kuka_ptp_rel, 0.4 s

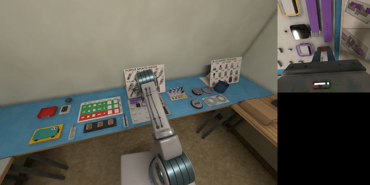R joints -10 61 -15 77 19 44 72, 675 13 12, 0 0 -100, 99 12 0, 20. Torso joints 581. Base. Camera 5 140 771, 71 -9 -70, -13 -99 0

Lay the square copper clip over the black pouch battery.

PTP_REL {A1 -0.13, A2 -1.46, A3 -0.30, A4 0.43, A5 -0.25, A6 1.05, A7 0.06}
GRIP(17.9)
